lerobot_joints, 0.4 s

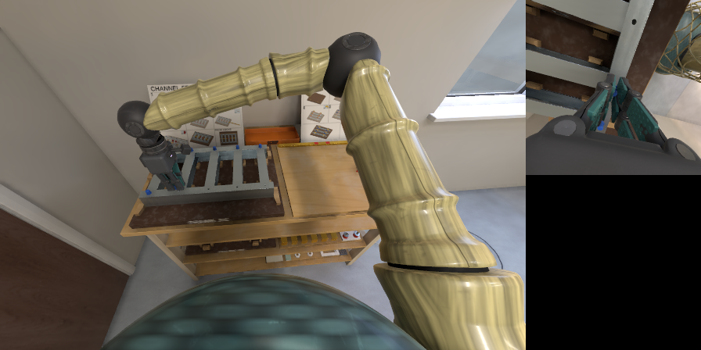R joints 113 -1 81 102 111 76 3, 514 291 114, 0 0 -100, -100 -9 0, 6. Torso joints 552. Base. Head 0 46. Camera 131 0 552, 70 0 -72, 0 -100 0
{"j1.pos": 112.8, "j2.pos": -0.7, "j3.pos": 80.6, "j4.pos": 102.5, "j5.pos": 110.7, "j6.pos": 76.2, "j7.pos": 3.4, "grip.pos": 6, "t1.pos": 552.3, "forward.pos": 0.0, "left.pos": 0.0, "turn_left.pos": 0.0, "pan.pos": 0.0, "tilt.pos": 45.8}

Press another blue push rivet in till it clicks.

{"j1.pos": 112.2, "j2.pos": -0.8, "j3.pos": 79.9, "j4.pos": 102.7, "j5.pos": 110.0, "j6.pos": 75.5, "j7.pos": 3.6, "grip.pos": 0, "t1.pos": 552.3, "forward.pos": 0.0, "left.pos": 0.0, "turn_left.pos": 0.0, "pan.pos": 0.0, "tilt.pos": 45.8}
